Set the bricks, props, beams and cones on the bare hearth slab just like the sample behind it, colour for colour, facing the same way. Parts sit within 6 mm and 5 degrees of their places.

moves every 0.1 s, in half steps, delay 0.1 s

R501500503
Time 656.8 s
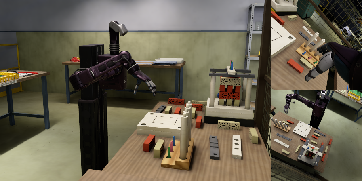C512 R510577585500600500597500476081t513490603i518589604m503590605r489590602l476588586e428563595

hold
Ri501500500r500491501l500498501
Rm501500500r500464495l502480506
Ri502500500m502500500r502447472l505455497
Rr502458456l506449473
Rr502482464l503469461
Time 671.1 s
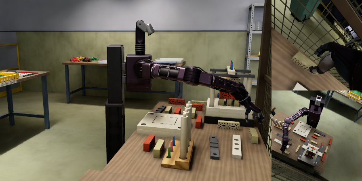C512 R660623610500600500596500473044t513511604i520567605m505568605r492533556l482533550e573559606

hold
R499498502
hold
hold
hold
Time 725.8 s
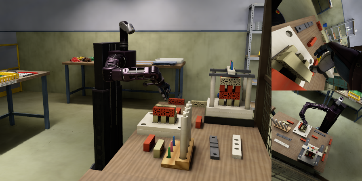C512 R546602663538592488528500596035t513515604i520562605m505563605r492534552l482533547e462563658

R532520622504500510500l500500501e542506502
R532520622505500509500r500500502l500500501e552502504
R532520622505498509500l500500501
R534520620503498508500l501500502
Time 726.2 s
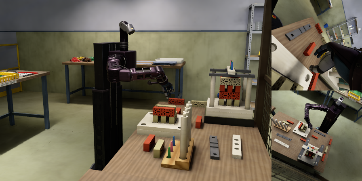C512 R553606686531595490529500596035t513515604i520563605m505563605r492534554l482533548e470564658

R534520622502500510500
R534520622502500510500
R532518620503500508500
R532520620503500508500e587508536
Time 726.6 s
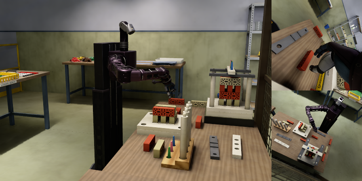C512 R559610710525597492528501596035t513515604i520563605m505563605r492534555l482533550e485566662

R532520620505500509500e588506543
R534520622502500510500
R532520622502500510500
R532520622502500510500
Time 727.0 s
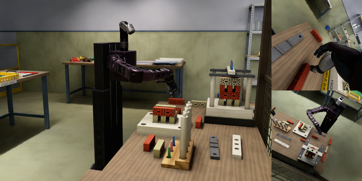C512 R565614733518598494528500596035t513515604i520563605m505563605r492534555l482533550e502568670

R532520622503500508500
R532520620503500508500
R532520620503498508500
R532520622503498508500e568512598
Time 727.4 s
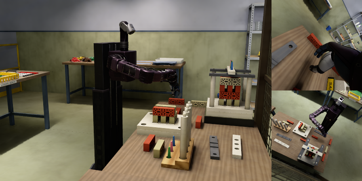C512 R571618756512599496528501596035t513515604i520563605m505563605r492534555l482533550e518571685

R532520622503500508500e561510603
R532520620503500508500e552512608
R531520617503500508500e541516610
R530520610503500508500e532514611
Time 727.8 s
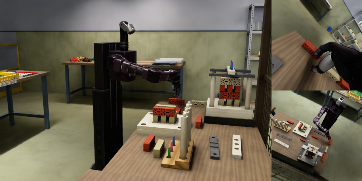C512 R577622779505600498527501596035t513515604i520563605m505563605r492534555l482533550e530574705

R523516590504500506500
R517510563502500505500
R510504532
hold
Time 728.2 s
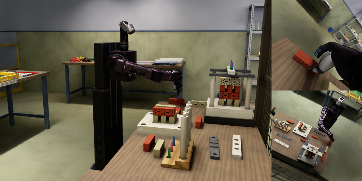C512 R582626797500600500527500596035t513515604i520563605m505563605r492534555l482533550e535576724

R500500500
hold
hold
hold
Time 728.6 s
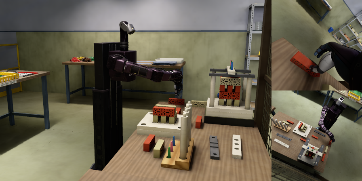C512 R582626799500600500527500596035t513515604i520563605m505563605r492534555l482533550e535576726

hold
hold
R498500499
hold
hold
R500500500
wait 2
R501514498t500496500i500505500m500505500
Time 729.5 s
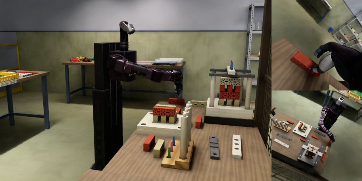C512 R582626798500600500527500596035t513515604i520563605m505563605r492534555l482533550e535577726

R503530497500502500500
R503542497t500496500
R501544498
R498540499
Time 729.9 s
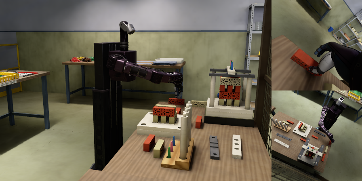C512 R583631798499600500528500596043t513512604i520567605m505567605r492534555l482533550e535579727

R497530501
R499516502
hold
hold
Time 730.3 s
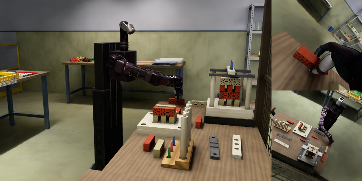C512 R583637798499600500528500596044t513511604i520568605m505568605r492534555l482533550e533583728

hold
Rt500512500i500488500m500488500
hold
Rt500512500i500488500m500488500
Rt500501500i499500500m500499499
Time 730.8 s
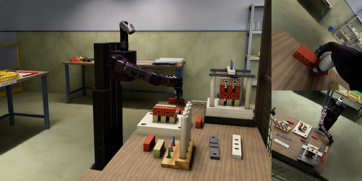C512 R583637798500600500528500596028t512519604i520559605m505559606r492534555l482533550e533583728

Rt501511497i499496498m500495497r500500499l500500498
Rt502521493i499491497m499491495r500500497
Rt503524491i499488496m499488495l500500498
Rt503525491i498486496m499486495r500500498l500500498
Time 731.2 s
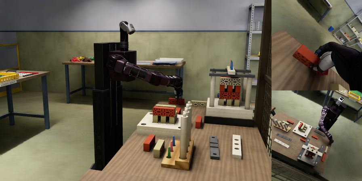C512 R583637798500600500528500596025t513521604i520559605m505559605r492534553l482533549e533583728

R497486501m500486495r500500498
R497466501r500500498l500500498
R495446487t502525491r500500498
R489440459e502464442
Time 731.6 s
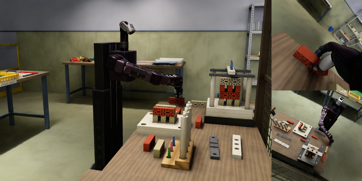C512 R583633798500600500528500596025t513521604i519558605m505558605r492534551l482533546e534582727

R479448426r500500498l500501498e491468412
R472462402e481478399
R468474389e467488393
R468478385i499487497r499501499l500501498e459492396
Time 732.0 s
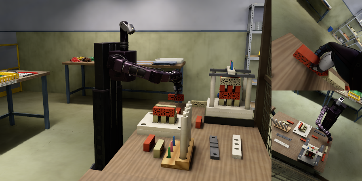C512 R579625783500600500528500596025t513521604i519558605m505558605r492534549l482534544e533576713

R468478385e453490400
R467478387e448488407
R468478385e443488413
R467480387t501525491r500501499e438488420
